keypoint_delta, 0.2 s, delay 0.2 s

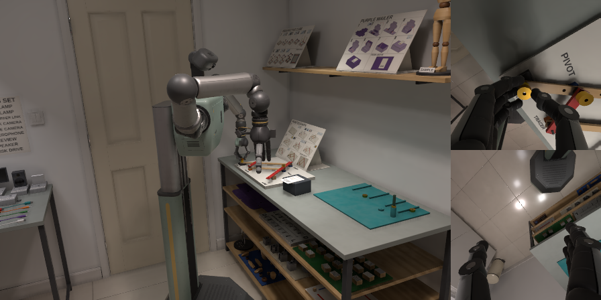R 113 426 1313, 0 100 -1, 21 1 98, 126, tips 0 -75 145, 23 74 147, 0 74 147, -23 74 147. L 77 730 2390, 0 100 -1, 97 0 -24, 19, tips 0 17 145, 23 -12 145, 0 -20 148, -23 -11 145. Base. Camera 800, -1 27 96, 100 5 0

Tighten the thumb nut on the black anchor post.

R500500500 L498500499477501492524501510t500492497i500499500m500510497r500498500 B500500500
